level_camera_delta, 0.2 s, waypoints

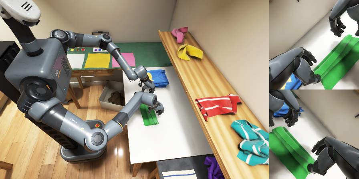R 175 809 472, -16 99 -6, 91 17 38, 40, tips 17 18 123, 26 75 125, 6 76 124, -15 75 121. L 140 811 647, -18 98 0, -98 -18 -2, 40, tips 17 -18 124, 26 -75 125, 6 -75 125, -15 -75 121. Base. Camera 1721, 4 77 64, 100 -5 0

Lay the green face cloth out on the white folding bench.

R501501499500500500499t500500500i500501500m500500500r500500500 L501501500500500500499t500500500i500500500m500499500r500500500 B500500500
